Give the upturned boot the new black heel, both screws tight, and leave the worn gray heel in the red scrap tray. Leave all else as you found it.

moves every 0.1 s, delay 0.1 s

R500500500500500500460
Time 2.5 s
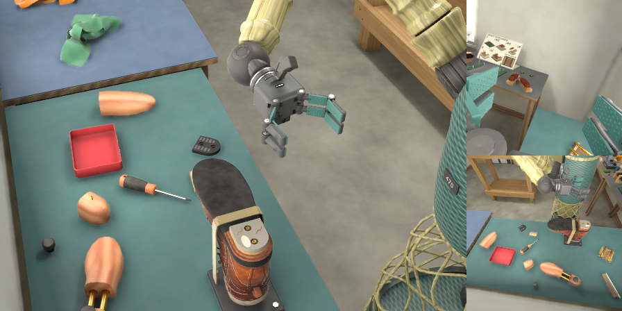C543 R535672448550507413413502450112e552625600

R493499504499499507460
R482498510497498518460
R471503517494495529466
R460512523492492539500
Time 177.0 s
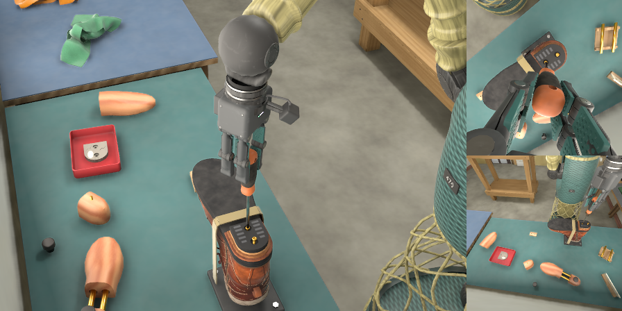C543 R503672431496600501439499421029e577588522

hold
hold
R501498500501504501500
R501494499501502501500
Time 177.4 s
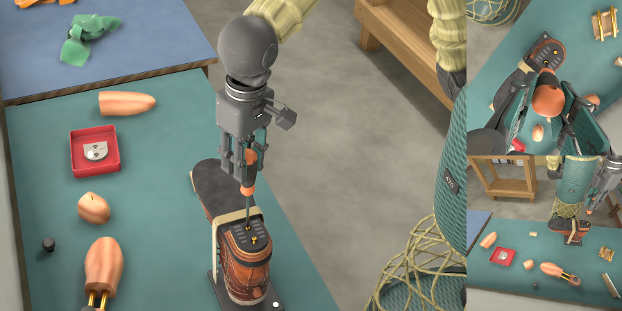C543 R503672432497600502430499429029e579587520

R499494497500480500500
R497497497499456499500e470511525
R496500497499445499500
R499500495499443500500e464520527
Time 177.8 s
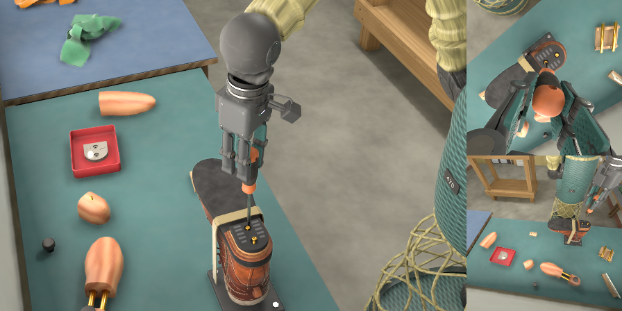C543 R503670431496600501455500411029e574589524

R502499492500442500500e465522524
R503499493500443500500e466523520
R503501495499443500500e468523518
R504501496499443500500e470524516
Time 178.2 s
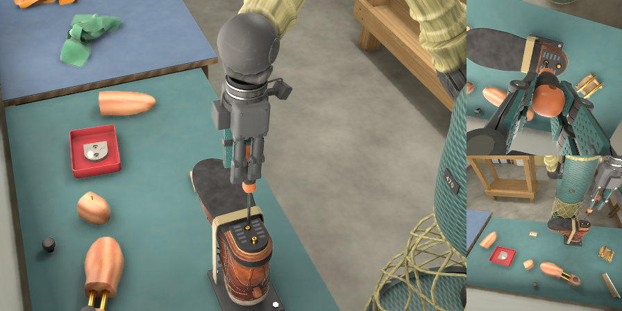C543 R503670428497600498540500408029e559598535

R505499496500442500500e471525514
R506500497500443500500e472525511
R506500499500443499500e474525510
R507500500500443500500e476525508
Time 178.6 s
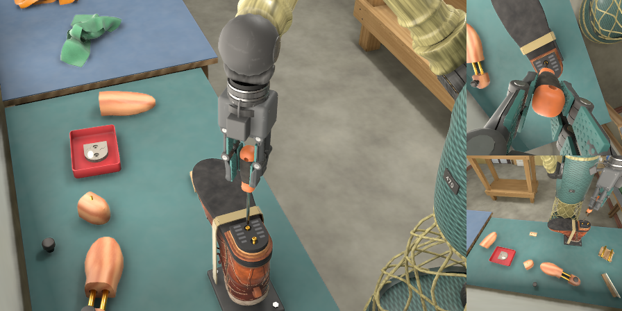C543 R504670427499600496596500472029e547608541

R506500501500444500500e478525507
R506500502500444500500e480524505
R505500503500445499500e481523505
R504500504500446500500e482523503
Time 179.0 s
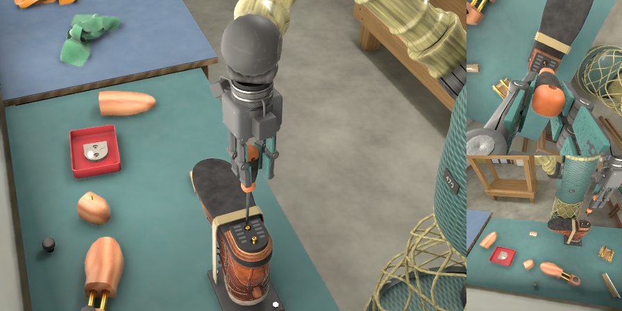C543 R507670427502600498584500555029e537619544

R503500504500445500500e484523503
R502500505500445500500e485522502
R501500505500446500500e486521502
R500500505500448500500e487520501
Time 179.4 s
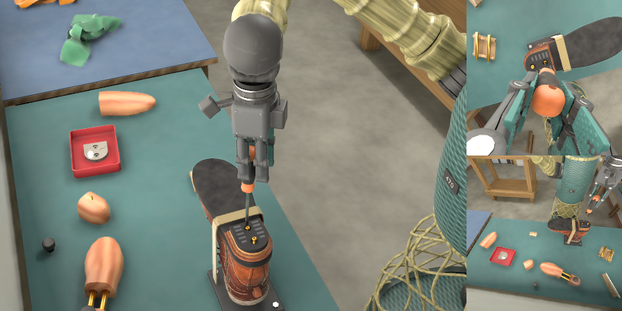C543 R508670429503600500515499599029e530629546

R499500505500448500500e488519500
R497500504500448500500e489519499
R497502503500456500500e491516499
R499506501500476500500
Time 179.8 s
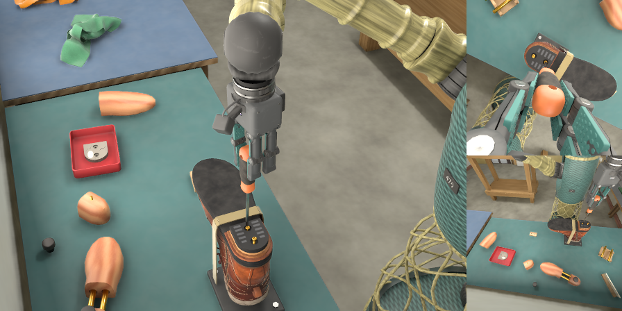C543 R507670431502600502448499585029e524638546

R501507500500502500500
R503505498501528500500e505492501
R503503496500545500500e508486500
R502503494501553500500e511482500
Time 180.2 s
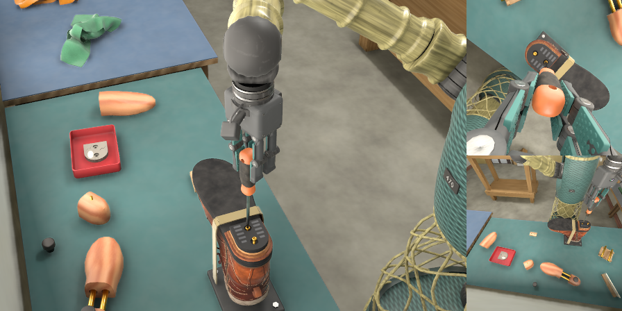C543 R507672432502600503438499578029e524639546

R501503494501555500500e512480499
R500504494501555500500e513479499
R499504494501555500500e514479498
R498504494501555500500e515478497
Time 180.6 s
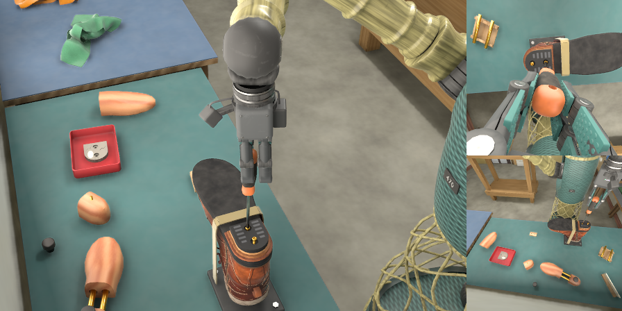C543 R508672429504600500513500599029e529630546

R497504495502555500500e516478495
R496504496502556500500e518477495
R495504497502558500500e519476494
R494504498502558500500e521475492
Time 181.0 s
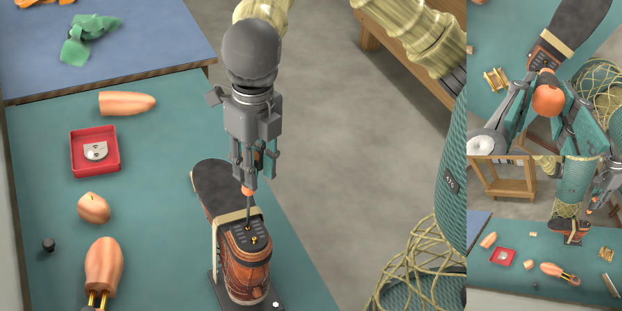C543 R507672427503600496582500557029e536621545

R494504499502558499500e523474490
R494504500502558499500e525474488
R495504502502558499500e525474487
R495504503502558499500e527475485
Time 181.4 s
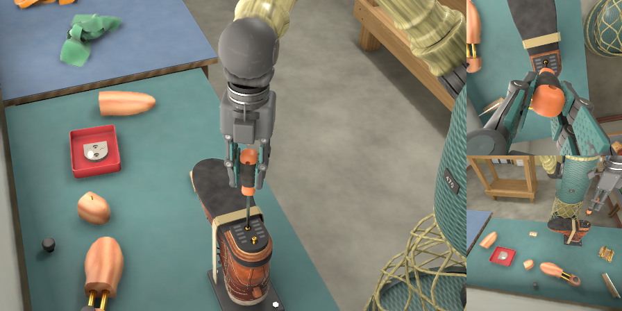C543 R504672427500600495596499474029e545610542

R496504504502558499500e528475483
R497504504502558499500e529476480
R498504505502558499500e531477478
R499504505502558499500e532478476
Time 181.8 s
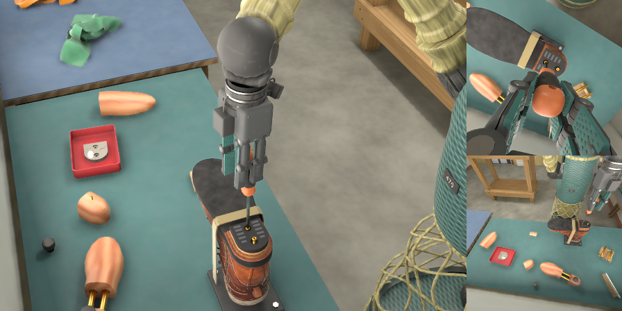C543 R502672428497600496542498409029e557599537

R500504506502557499500e533479474
R501503506501558499500e535480472
R503503505501557499500e535483471
R502503503502539500500e525490478
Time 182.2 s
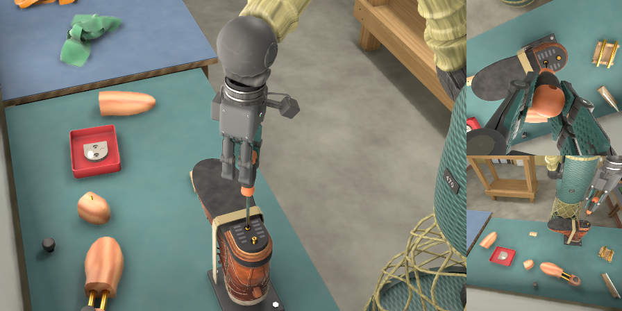C543 R502673431497600500458498409029e571590527

hold
R500502500501503500500
R499503501500501500500
R500502501
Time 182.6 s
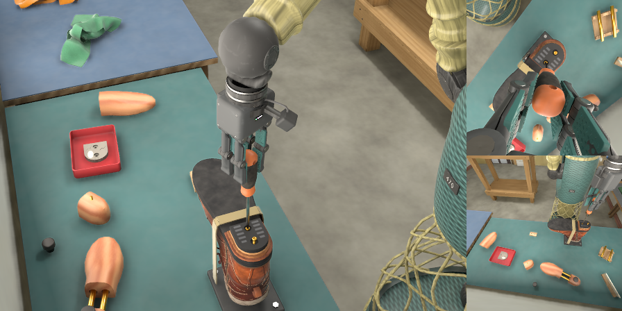C543 R503673431497600502430499429029e578588521

R500499500501503500500
R500495499501504500500
R500494498500485500500
R499496497499459500500
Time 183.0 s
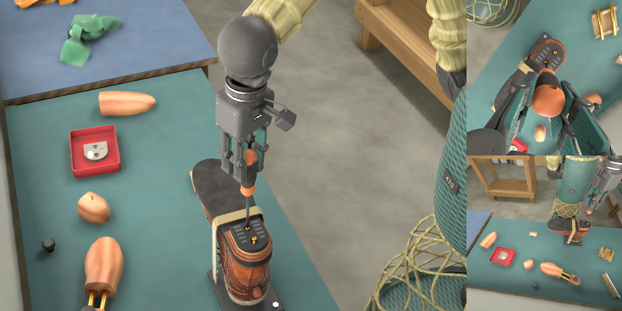C543 R503672431497600502428500431029e578587521

R497499496499446500500e464517528
R497500495500443499500e461521527
R500500493500443500500e464522522
R503500493499443500500
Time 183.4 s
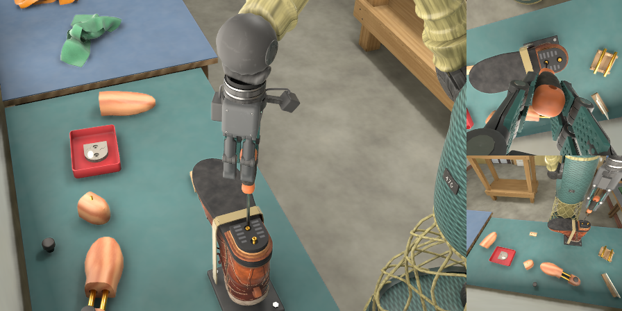C543 R502671430497600500493500400029e565594531

R504500495499443500500
R504500496500442500500e470524515
R505500496500442500500e470526513
R506500496500443499500e473526510
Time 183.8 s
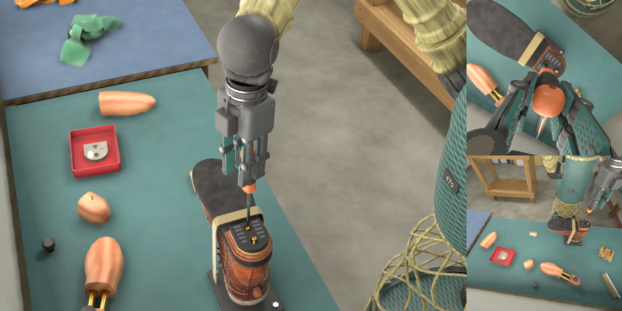C543 R503671427498600497572500431029e552603538

R506500498500443499500e475525509
R506500500500443500500e476525508
R506500501500444500500e478524508
R506500502500445500500e481523506
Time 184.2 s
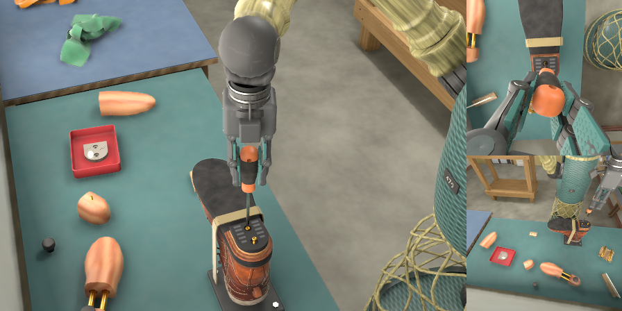C543 R505671427501600497599500511029e541614543

R505500503500445500500e482523505
R505500504500445500500e483523504
R504500504500446499500e484522503
R502500505500446500500e485522503
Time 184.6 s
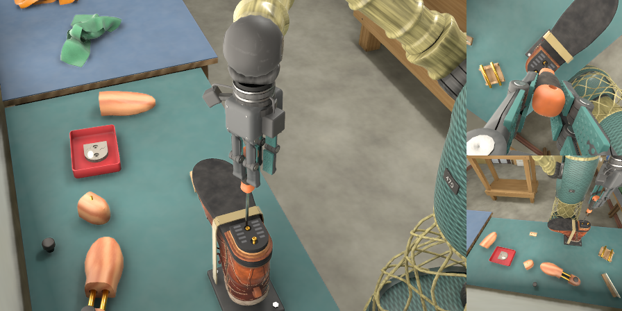C543 R508671428502600499557499582029e533625545

R500500505500446500500e486521503
R500500506500447500500e487520502
R499500505500448500500e488520501
R498500504500447500500e489520500
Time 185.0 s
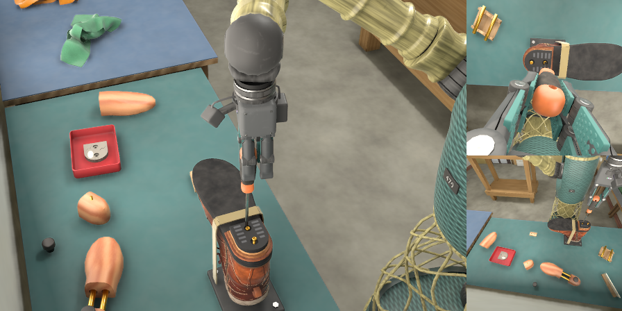C543 R508671431502600501479499598029e526634546

R497501503500453500500e491517499
R499505502500472500500
R501507500500496500500
R502505498500523500500
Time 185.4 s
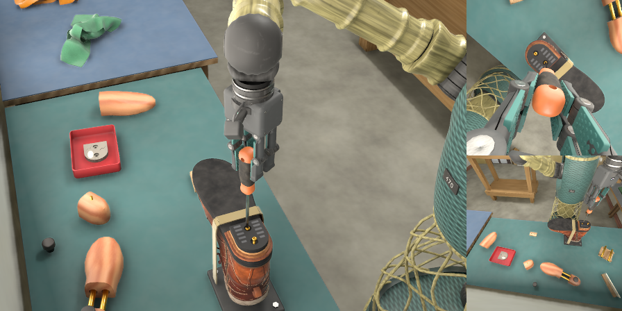C543 R507672432501600503425499566029e523641546

R503503496500543500500e507486500
R503503494501552500500e509484499
R501503494501555500500e511481498
R500504494501555500500e512480498
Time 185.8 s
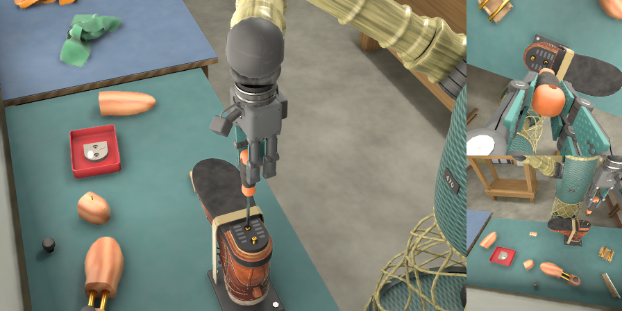C543 R508673431502600501469500595029e525636547

R499504494501555500500e513479497
R498504494501555500500e515478496
R497504495502555500500e516478495
R496504496502556500500e517477494
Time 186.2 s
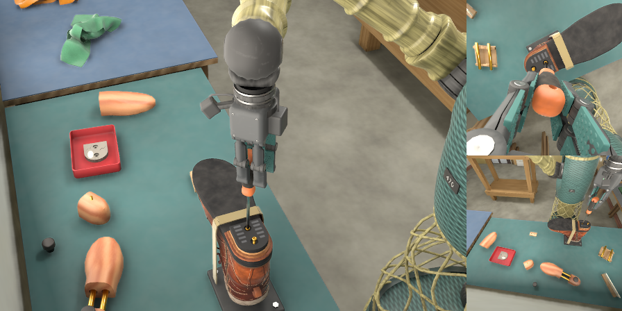C543 R508673428503600498548500588029e531627546

R495504497502558500500e518476494
R494504498502559500500e520475492
R494504499502558499500e522475490
R494504500502557499500e523475489
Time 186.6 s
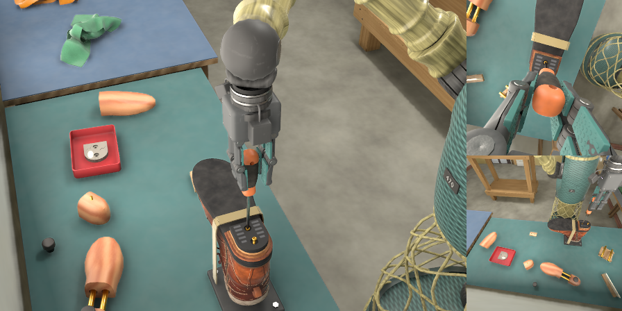C543 R506673427501600496598500520029e538617544

R495504501502558499500e524475487
R495504502502558499500e526475486
R496504503502558499500e527475484
R497504505502558499500e528475483
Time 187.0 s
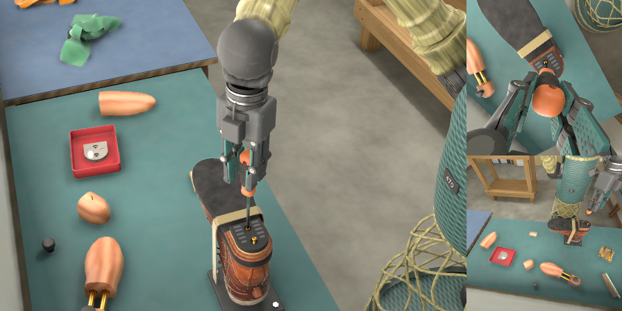C543 R503673427498600496579499439029e549606540

R500500499500493500500e496503502
hold
hold
hold
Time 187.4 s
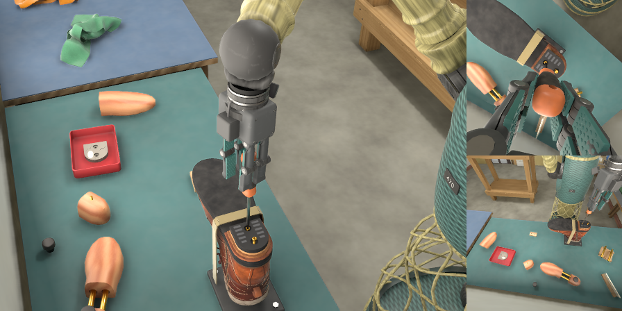C543 R503673427498600497567499426029e552604539

hold
R500501501500512500500
R498501502500524500500
R499501503500529500500e515488494
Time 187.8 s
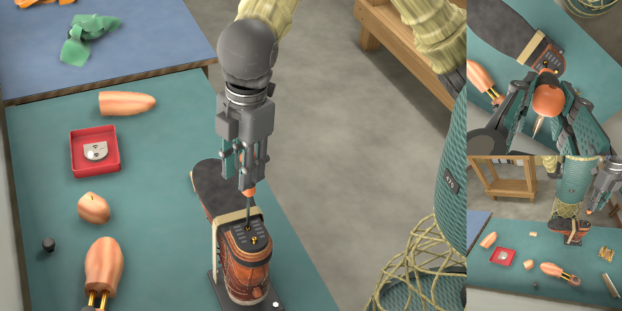C543 R503673427498600496564498423029e552603539

R499501503500528500500
R499501502500520500500
R500501500501510500500
hold
